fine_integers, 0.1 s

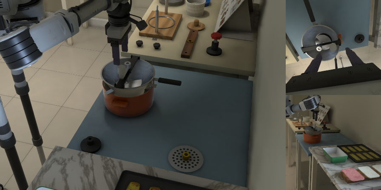R 550 -79 263, 0 0 -100, -36 -93 0, 77. Base. Camera 529 -1112 905, 7 78 -62, 100 -9 0
54986,-7866,26290,-30848,5731,-3,7689,0,0,0

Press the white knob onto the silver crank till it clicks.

54997,-7867,30290,-30855,5733,133,10989,15,2,1
